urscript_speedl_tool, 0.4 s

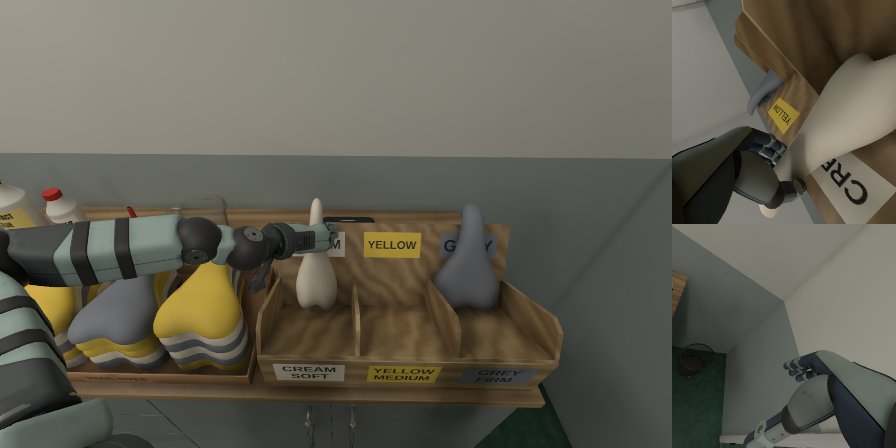R 532 207 117, 1 100 0, 74 -1 67, 81, tips 13 -10 103, 18 89 104, 3 90 105, -11 90 102. L -43 447 475, 1 52 86, -100 -3 3, 27, tips 12 -20 104, 18 -60 105, 3 -59 105, -11 -58 102. Base. Head 23 41. Camera 1548, 0 66 75, 100 0 0

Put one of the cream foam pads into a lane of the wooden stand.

speedl(in_tool([0.000, 0.000, 0.000, 0.00, 0.00, 0.00]), a=5) # right
rq_move(0) # right
set_thumb([0.000, 0.000, 0.000]) # right
set_index([0.000, 0.000, 0.000]) # right
set_middle([0.000, 0.000, 0.000]) # right
set_ring([0.000, 0.000, 0.000]) # right
speedl(in_tool([0.015, -0.001, 0.050, -0.01, -0.02, 0.00]), a=5) # left
rq_move(218) # left
set_thumb([-0.002, 0.034, 0.010]) # left
set_index([0.001, -0.020, 0.007]) # left
set_middle([0.000, -0.008, 0.003]) # left
set_ring([0.000, -0.004, 0.002]) # left
set_base([0.000, 0.000, 0.000])
set_head([0.00, 0.00])
